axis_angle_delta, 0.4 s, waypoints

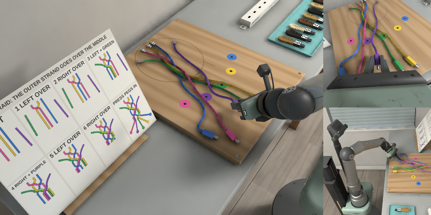R 405 229 41, 67 -27 -69, -38 -92 -1, 17. Camera 184 870 751, 41 -52 -75, -79 -61 0

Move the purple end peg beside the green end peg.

position: -0.1 0.0 -2.3; rotation: -0.30 -0.95 -0.06 0.4; gripper: 3.4
